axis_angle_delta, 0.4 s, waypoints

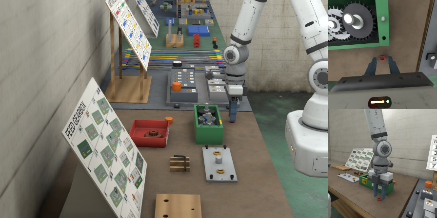R 346 -174 25, 0 0 -100, 10 -99 0, 33. Base. Camera 408 1660 672, 9 -94 -33, -99 -10 1

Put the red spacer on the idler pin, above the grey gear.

position: -0.1 0.0 -1.3; rotation: -0.27 0.93 0.23 0.1
base: 0.0 0.0 0.0
